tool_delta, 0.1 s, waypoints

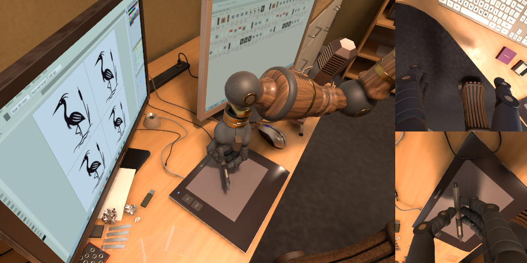R 115 518 414, 0 100 0, 100 0 9, 6, tips 0 -19 144, 23 5 146, 0 6 146, -23 6 146. L -58 392 -187, 0 100 0, -18 0 98, 126, tips 0 76 145, 23 -74 147, 0 -74 147, -23 -74 147. Camera 582, 5 71 70, 100 -7 0

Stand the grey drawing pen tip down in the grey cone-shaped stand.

R510482496507511510494t500506498i500497499m500497499r500497498 L502502501
